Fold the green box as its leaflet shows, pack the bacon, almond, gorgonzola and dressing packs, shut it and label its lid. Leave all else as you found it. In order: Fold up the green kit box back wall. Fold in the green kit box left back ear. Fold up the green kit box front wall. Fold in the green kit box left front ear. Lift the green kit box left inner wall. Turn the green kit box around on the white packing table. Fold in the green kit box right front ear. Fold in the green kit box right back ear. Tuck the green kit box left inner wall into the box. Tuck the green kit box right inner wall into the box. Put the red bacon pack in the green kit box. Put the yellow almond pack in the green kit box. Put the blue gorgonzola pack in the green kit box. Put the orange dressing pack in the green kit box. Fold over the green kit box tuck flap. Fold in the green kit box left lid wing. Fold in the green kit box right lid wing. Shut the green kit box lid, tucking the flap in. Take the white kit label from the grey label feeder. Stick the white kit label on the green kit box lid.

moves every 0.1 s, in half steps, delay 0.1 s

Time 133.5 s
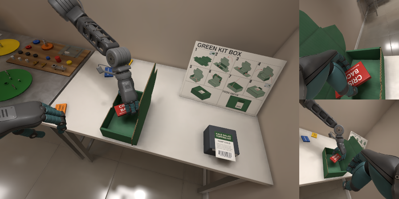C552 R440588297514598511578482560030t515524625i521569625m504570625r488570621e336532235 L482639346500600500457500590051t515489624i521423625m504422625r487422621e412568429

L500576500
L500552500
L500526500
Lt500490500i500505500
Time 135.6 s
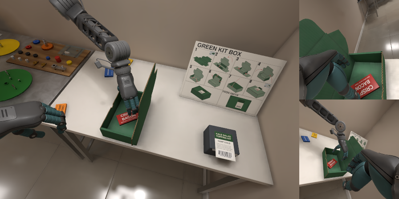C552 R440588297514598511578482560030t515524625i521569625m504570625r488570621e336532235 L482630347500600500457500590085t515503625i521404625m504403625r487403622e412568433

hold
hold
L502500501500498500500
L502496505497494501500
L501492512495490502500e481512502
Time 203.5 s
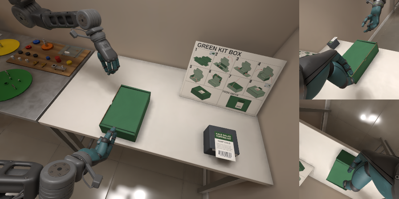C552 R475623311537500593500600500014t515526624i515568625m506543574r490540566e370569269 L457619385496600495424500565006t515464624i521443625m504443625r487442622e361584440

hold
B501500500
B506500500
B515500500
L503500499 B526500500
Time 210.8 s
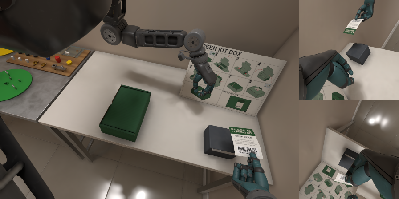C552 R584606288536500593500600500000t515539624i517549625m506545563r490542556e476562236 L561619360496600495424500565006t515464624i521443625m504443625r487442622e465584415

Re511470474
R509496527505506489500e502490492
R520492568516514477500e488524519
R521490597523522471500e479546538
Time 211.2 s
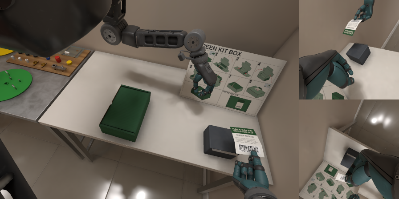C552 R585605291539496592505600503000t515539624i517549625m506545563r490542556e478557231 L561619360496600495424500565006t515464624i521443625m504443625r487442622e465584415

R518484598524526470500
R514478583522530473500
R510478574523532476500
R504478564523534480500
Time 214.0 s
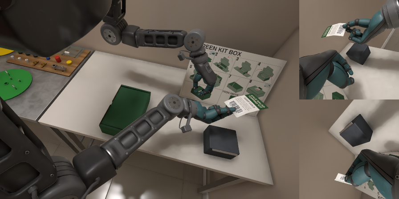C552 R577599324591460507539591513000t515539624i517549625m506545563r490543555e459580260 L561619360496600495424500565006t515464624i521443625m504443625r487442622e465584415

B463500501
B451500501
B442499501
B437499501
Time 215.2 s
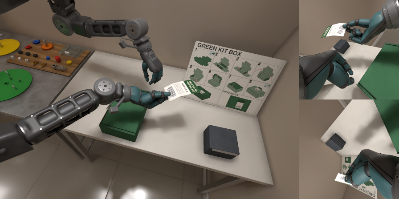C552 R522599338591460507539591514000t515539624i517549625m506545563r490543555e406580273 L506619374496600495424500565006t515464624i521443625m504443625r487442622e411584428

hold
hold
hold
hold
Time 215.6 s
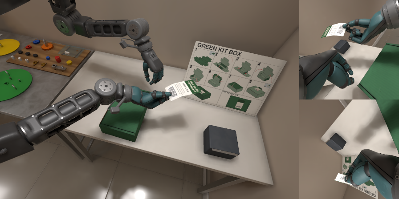C552 R523599338591460507539591514000t515539624i517549625m506545563r490543555e406580273 L507619374496600495424500565006t515464624i521443625m504443625r487442622e411584428

hold
R457512505500512518500
R415522513498522535500
R389530521498528544500e445514530
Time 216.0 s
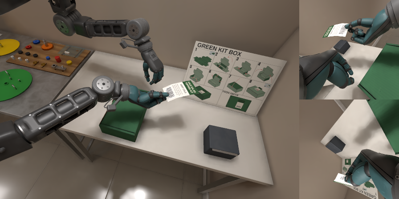C552 R518600338594467503533594512000t515539624i517549625m506545563r490543555e404581273 L507619373496600495424500565006t515464624i521443625m504443625r487442622e411584428

R394528519498530544500e450514542
R398528521498530544500e452514556
R397532527498530544500e453512568
R399536532498530544500e455510576
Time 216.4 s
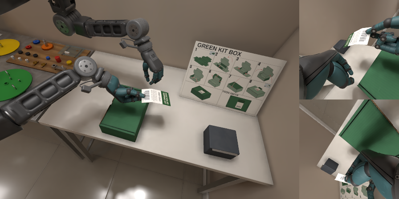C552 R497608342599497484504600507000t515539624i517549625m506545563r490543555e393584281 L507619374496600495424500565006t515464624i521443625m504443625r487442622e411584428

R402538536498530544500e462506581
R403538537497530546500e465500583
R411536536497528541500e470496579
R444522523498518526500
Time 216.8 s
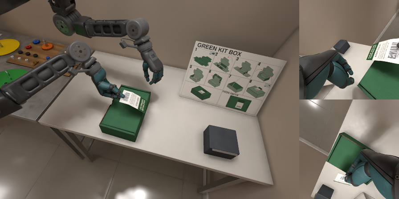C552 R476617348589527464474596508000t515539624i517549625m506545563r490543555e385585297 L507619374496600495424500565006t515464624i521443625m504443625r487442622e411584428

R478510509
hold
hold
hold
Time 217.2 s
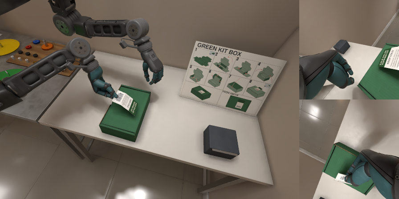C552 R471619350585533459467594509000t515539624i517549625m506545563r490543555e382584303 L507619374496600495424500565006t515464624i521443625m504443625r487442622e411584428

hold
hold
R503500499
hold
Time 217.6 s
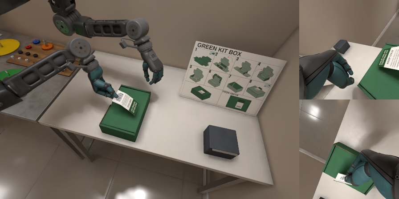C552 R471619350585533459467594509000t515539624i517549625m506545563r490543555e382584303 L507619374496600495424500565006t515464624i521443625m504443625r487442622e411584428

hold
hold
R494518495517506497500 L479510461e502498514
R489536490532510494500 L460520420e505496525
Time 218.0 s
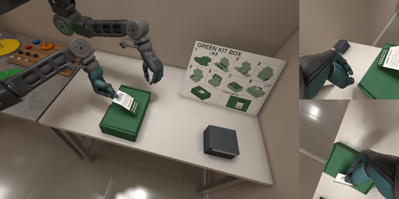C552 R472620350585534459467594510000t515539624i517549625m506545563r490543555e383584303 L507619373496600495424500565006t515464624i521443625m504443625r487442622e411584428

R488540487526508493500 L444526398e514496525
R495532493513504497500 L446524402e521500517
R500528500 L455528415500498500500e524502510
R497528501 L461534427e526500506
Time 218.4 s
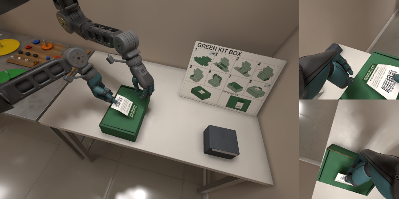C552 R470627348584537460471592526000t515539624i517549625m506545563r490543555e378584299 L496625354496600495424500565006t515464624i521443625m504443625r487442622e413584432

R496530500 L464542442e521500504
R495530502 L471542459e504502496
R497518501 L484528479
L494510490498500499500
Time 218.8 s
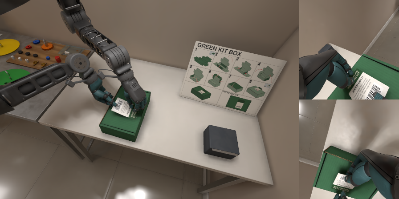C552 R469633348584537460471592526000t515539624i517549625m506545563r490543555e378584299 L489633343495600496423499564006t515464624i521443625m504443625r487442622e417584432

L500502500
L501500503
hold
hold
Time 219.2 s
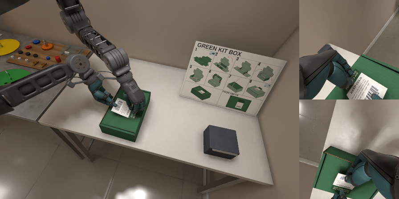C552 R469633348584537460471592526000t515539624i517549625m506545563r490543555e378584299 L489633342496600495423500564006t515464624i521443625m504443625r487442622e416584431

hold
L502498501
hold
Rt504514495
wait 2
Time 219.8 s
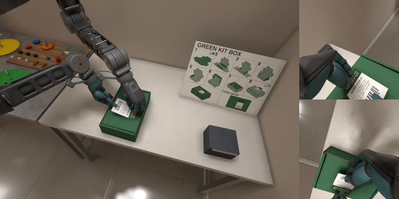C552 R469633348584537460471592526000t515539624i517549625m506545563r490543555e378584299 L489633342496600495423500564006t515464624i521443625m504443625r487442622e417584431

R499500502501502498500 L498506499
R496500503 L496512498500502500500
R496500504500504500500 L496516500
R496500503 L497514501
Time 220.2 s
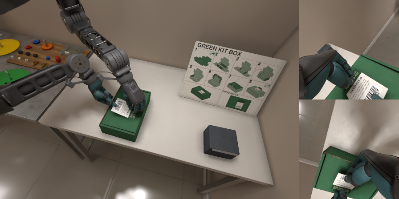C552 R469633349584537460472592527000t515539624i517549625m506545563r490543555e378584299 L489634342496600495424500565006t515464624i521443625m504443625r487442622e416584431

R499500502500504500500 L499514502
L500514500
L500516500
L500516500
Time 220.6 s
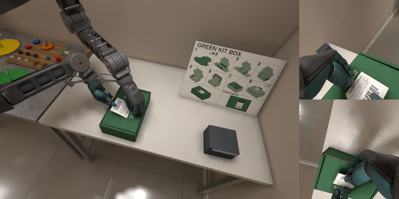C552 R468633349583537458473592527000t515539624i517549625m506545563r490543555e377584300 L488637342496600495424500565006t515464624i521443625m504443625r487442622e416584432

Lt500499500
Lm500498501
Lt500496499i500501500m500498501
Lt500492498i500503499m500500501
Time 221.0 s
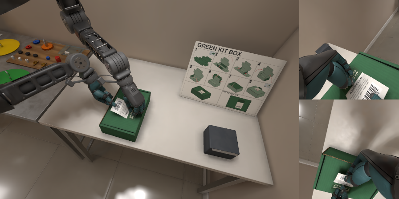C552 R468633349583537458473592527000t515539624i517549625m506545563r490543555e378584300 L489638342496600495424500565006t515465624i521443625m504445624r487442622e416584431

hold
hold
Lt500504501i500497501m500496502
Lm499495503
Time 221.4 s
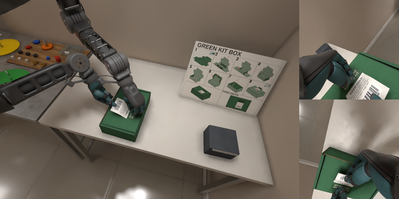C552 R468633349583537458473592527000t515539624i517549625m506545563r490543555e377584300 L489638342496600494424501565000t515458623i521445624m504446623r487442622e416584431

R497500501 Li500496502m499494503
Lt500504501i500496502
Lm500494503
Li500495502m500493503
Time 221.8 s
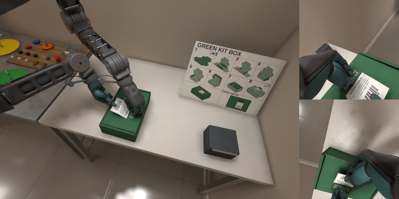C552 R468633349583537458473592527000t515539624i517549625m506545563r490543555e377584300 L489638342496600494424501565003t515463624i521445625m504445624r487442622e416584431

hold
Lt500500501m500493503
Rt501507498i501493497 L496512504t500499500i501494501m500493503
R497498501t499500500i500501500 L493510510t500499500
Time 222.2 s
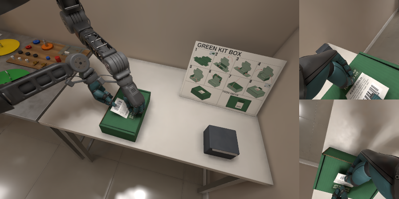C552 R468633349583537458472592527000t515539624i517549625m506545563r490543555e377584300 L489638342496600494424501565005t515464625i521444625m504444624r487442622e416584432

R497496501t500498500i500502501 L489510513i501494501m499493504
R496492500t501496500i500504501 L487510512
R496492503t501489500i498516501m500499503r500499502 L488512510i499500500
R496496503t500491500i497518500m500500506r500499505 Li499503499
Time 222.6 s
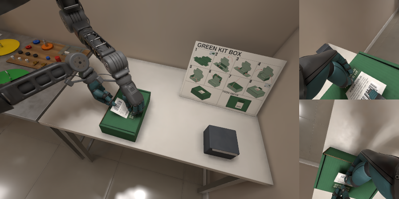C552 R468632349583537458473592527000t516537624i517554626m506545563r490543555e377584300 L488637343497600494424501565009t515463624i522439626m504439626r487442622e415584433

R487498503t499496500i498513498m500497505r500499505 Li500504499m500499501
R473498500i499506497m500500506r500499505
R460498500i500500497m500500505r500499505 Lm500499502
R455498500i500498499r500499505e476494486
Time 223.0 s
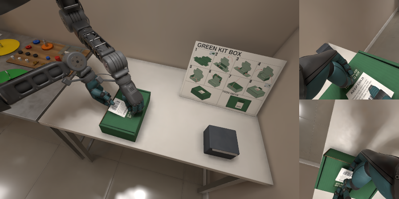C552 R465632349583537458473592527011t515530624i514570624m507543570r490542562e375584300 L487638344497600495424501565005t515463624i521443625m504444624r487442622e415584433

R464496500i500496500r500499503 Lm500495503
Ri500494500m500500502r500499502 Lt499500500
Ri500494500 Lm500493503
R500500500i500495500
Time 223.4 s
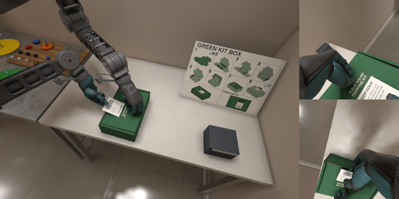C552 R460631349583537458472592527010t515531624i515567624m507543573r490540566e372583297 L487638344496600495424501565005t516464624i521443625m504445625r487442622e415583433

Ri500496500 Lm499492503
hold
Rt500504500i500503501 L496506503m499492503
R500502500i500504501 L496498503t499501500m500492504
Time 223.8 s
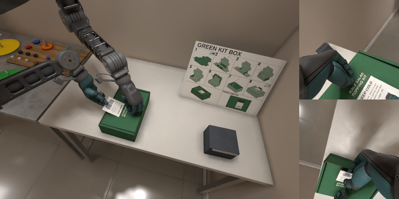C552 R460631349583537458473592527008t515531624i515563625m507543574r490540566e371583297 L487638344496600495424500565005t515463624i521443625m504444625r487442622e415583433

R500504500t500504500 L500490500m500492504
Rt500504500i500502500 L509480496
Rt500504500 L515472492m500498501
Rt500504500 L518468491m500504498
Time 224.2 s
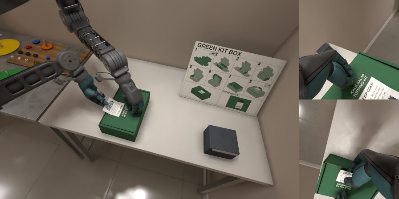C552 R460632349583537458472592527005t515536624i515567625m507543574r490540566e372583298 L487635343496600495424500565010t515464624i521443625m504436629r487442622e415584433

R500500500t500504500 L515472492m500506497
Rt500504500 L514476498t501500500
Rt500504500 L512484504
Rt500500499i500499500 L504492504
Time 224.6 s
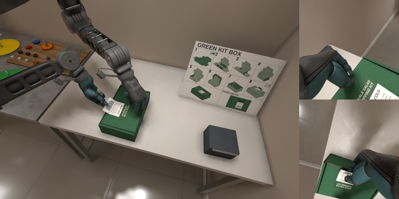C552 R460632348583537458473592527000t515541624i515568625m507543574r490540566e372583298 L491630342496600495424500565007t515464624i521443625m504442626r487442622e418584431

R500496500t500504498i500494499m500500499r500500499
R504486500t501508496i501489497m500500497r500500497
R506478501t501511496i501487497
R509474500i501491497m500500497r500500497
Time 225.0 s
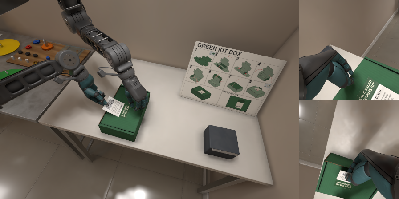C552 R460630349583537458473592527000t516546622i516561624m507543572r490540564e371583298 L491629343496600495424500565007t515464624i521443625m504442626r487442622e418584432

R506474501i501493498m500500497r500500497
R506474501t501507498i501492498m500500497r500500497
R506478501m500500497r500500497
Rm500500497r500500497
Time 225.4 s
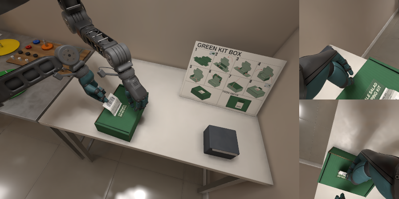C552 R462625349583537458472592527000t515547622i516560624m507543569r490540561e372583299 L491629343496600495424500565007t515464624i521443625m504442626r487442622e418584432

Rt502509497i502491497m500500497
Rm500500497r500501498
Ri502490497m500500497
Rm500501498r500501499 L500500504
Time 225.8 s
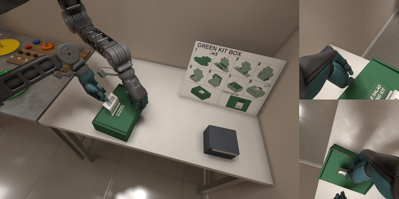C552 R462624349583537458472592527000t516548622i516560624m507544565r490541558e372583299 L491629343496600495424500565007t515464624i521443625m504442626r487442622e418584432

Rr500501499 L492506525500510500500
Rm500501499 L482514554500522500500
L478518572500528500500
Rt501509496r499501499 L478518572500528500500
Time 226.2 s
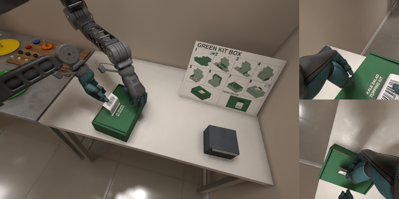C552 R462624348583537458472592527000t516548623i517560625m507545563r490542557e372583299 L488631350495600496431500572007t515464624i521443625m504442626r487442622e419582439

L483522552500520500500
L490530533500512500500
L496532516
L498530508
